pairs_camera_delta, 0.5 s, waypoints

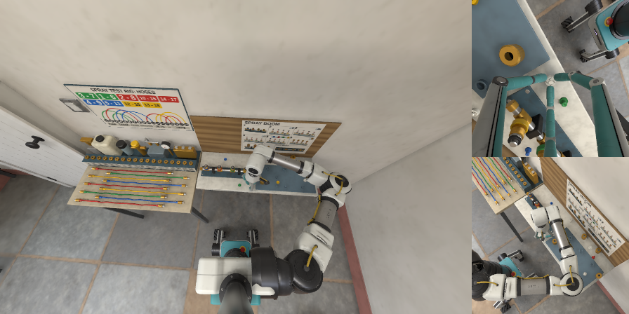R 91 173 997, 0 48 88, -90 39 -21, 16, tips 0 -14 199, 12 7 200, -14 8 200. Base. Camera 979, 0 -47 -88

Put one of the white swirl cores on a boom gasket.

position x=-15 y=-78 z=-52 grip=-15 thumb thumb_x=+0 thumb_y=+4 thumb_z=-1 index index_x=-5 index_y=-4 index_z=-2 middle middle_x=+5 middle_y=-3 middle_z=-2 | base forward=+0 left=+0 turn_left=+0.0
